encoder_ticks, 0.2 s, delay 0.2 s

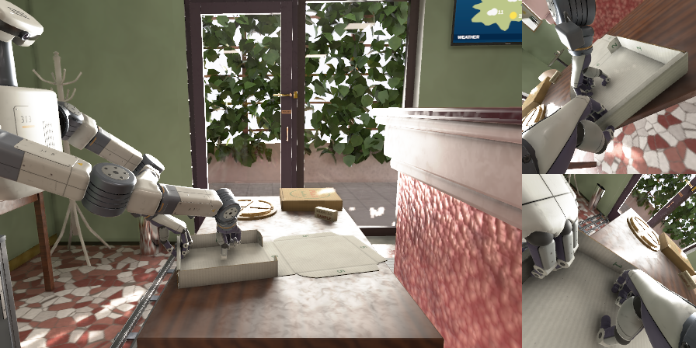R joints 64 -10 -81 32 97 -55 -64, 584 146 818, 1 -4 -100, -6 100 -4, 28, tips 15 17 107, 16 76 106, 6 44 74, -9 40 66, -21 39 60. L joints 45 39 -83 122 11 -90 91, 435 116 841, 0 1 -100, -99 -17 -1, 4, tips 16 -49 118, 21 -68 126, 3 -67 126, -13 -67 122, -28 -65 110. Torso joints 751. Base. Camera 718 -922 1282, -1 98 -18, 100 1 -1
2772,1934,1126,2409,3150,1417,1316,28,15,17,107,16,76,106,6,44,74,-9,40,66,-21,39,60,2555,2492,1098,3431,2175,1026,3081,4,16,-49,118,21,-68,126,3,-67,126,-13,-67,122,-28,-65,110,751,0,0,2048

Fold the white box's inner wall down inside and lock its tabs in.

2800,2015,1101,2582,3110,1404,1448,30,16,18,107,13,81,114,6,44,74,-10,40,66,-21,39,59,2577,2493,1143,3393,2295,1047,3038,0,18,-61,112,21,-50,121,4,-58,123,-13,-62,121,-27,-60,109,750,0,0,2048
